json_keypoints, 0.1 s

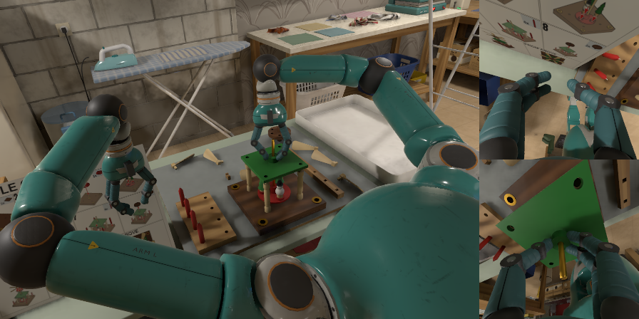R 476 -82 179, -19 11 -98, -61 -79 3, 18, tips 0 -17 145, 12 19 146, -12 17 146. L 522 300 189, 2 1 -100, 8 -100 -1, 24, tips 0 21 145, 12 -20 146, -12 -20 146. Base. Camera -108 403 671, 70 -45 -55, -58 -81 -8
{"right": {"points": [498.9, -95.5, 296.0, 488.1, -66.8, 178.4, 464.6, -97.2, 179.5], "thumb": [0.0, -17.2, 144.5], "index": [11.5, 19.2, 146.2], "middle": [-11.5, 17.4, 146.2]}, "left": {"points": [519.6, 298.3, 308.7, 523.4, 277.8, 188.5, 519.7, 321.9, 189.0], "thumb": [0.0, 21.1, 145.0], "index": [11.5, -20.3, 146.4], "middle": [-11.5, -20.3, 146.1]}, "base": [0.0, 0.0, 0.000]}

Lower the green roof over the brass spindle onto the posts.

{"right": {"points": [499.0, -95.5, 288.0, 483.6, -72.7, 170.6, 469.1, -91.3, 171.3], "thumb": [0.0, 6.3, 132.8], "index": [11.5, -0.2, 138.7], "middle": [-11.5, -1.0, 138.8]}, "left": {"points": [519.8, 298.1, 308.6, 523.7, 277.4, 188.3, 519.9, 321.8, 188.8], "thumb": [0.0, 21.6, 145.0], "index": [11.5, -20.4, 146.4], "middle": [-11.5, -20.4, 146.1]}}
